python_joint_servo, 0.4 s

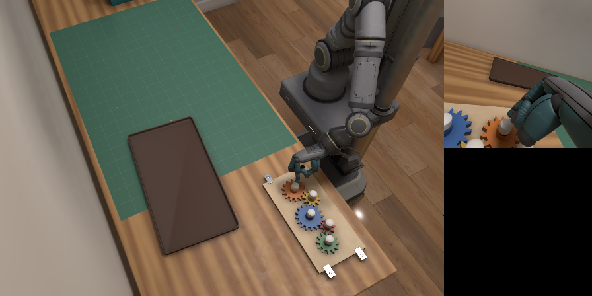R joints -84 11 -22 125 109 -48 -26, 372 297 79, 37 29 -88, 83 -52 19, 0, tips 18 37 68, 15 40 104, 5 36 63. Torso joints 446. Base. Camera 784 670 1010, -24 -50 -83, -89 45 -1
arm.servo_j([-1.466, 0.199, -0.393, 2.182, 1.895, -0.829, -0.450])
arm.gripper.move(0.000)
arm.move_thumb(0.018, 0.037, 0.068)
arm.move_index(0.015, 0.040, 0.104)
arm.move_middle(0.005, 0.036, 0.063)
torso.move(0.446)
base.move(0.000, 0.000, 0.000)

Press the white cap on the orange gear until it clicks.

arm.servo_j([-1.424, 0.262, -0.351, 2.082, 2.016, -0.883, -0.866])
arm.move_index(0.014, 0.040, 0.105)
arm.move_middle(0.006, 0.036, 0.063)
